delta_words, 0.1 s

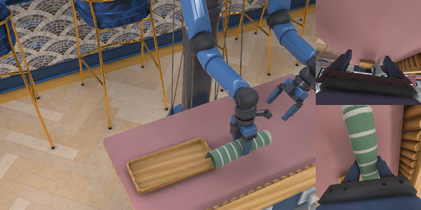R 293 1112 911, 4 99 -10, 42 -10 -90, 49. L 465 1110 1101, -59 77 -26, 40 0 -92, 94. Base. Camera 1201, -1 70 71, 100 1 0

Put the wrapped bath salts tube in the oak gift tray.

R left 45 up 3 near 13 cw 1 close 9 L right 0 B500500500
